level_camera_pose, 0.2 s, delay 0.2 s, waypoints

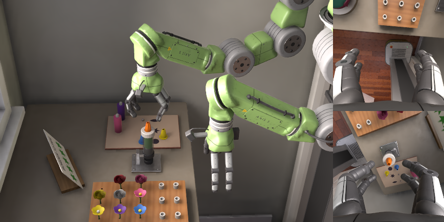R -52 951 1247, 0 100 0, -97 0 25, 61, tips 18 -38 146, 18 39 146, -18 38 146, -18 -38 146. L 143 961 1010, 0 100 0, -8 0 100, 126, tips 18 74 147, 18 -74 147, -18 -74 147, -18 74 147. Base. Camera 1168, 0 60 80, 100 0 0
R487738562500600500403500525061t500500500i500500500m500500500r500500500 L536740503500600500492500600126t500500500i500500500m500500500r500500500 B500500500

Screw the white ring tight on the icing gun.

R486733562500600500403500526062i500501500m500501500r500499501 B499500500
